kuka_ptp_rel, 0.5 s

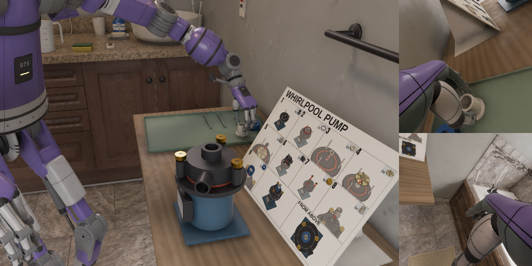R joints 16 27 25 130 36 -94 1, 392 -344 222, 0 0 -100, 100 0 0, 96, tips 15 -12 123, 21 106 124, 4 106 125, -13 107 122. L joints 60 65 -71 46 142 -42 -86, 449 523 47, 0 0 -100, -87 50 0, 31, tips 15 -25 124, 24 -71 125, 6 -70 125, -10 -41 65. Torso joints 470. Base. Camera 828 -572 596, -40 80 -45, 89 45 1

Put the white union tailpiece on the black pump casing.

L: PTP_REL {A1 0.65, A2 2.30, A3 -0.37, A4 3.50, A5 -1.10, A6 0.59, A7 2.28}
L: GRIP(10.6)
L: SET_thumb({thumb_x 1.0, thumb_y -14.1, thumb_z -3.3})
L: SET_index({index_x -1.2, index_y 9.3, index_z -2.0})
L: SET_middle({middle_x -0.9, middle_y 9.6, middle_z -2.1})
L: SET_ring({ring_x 0.0, ring_y -0.4, ring_z -4.9})
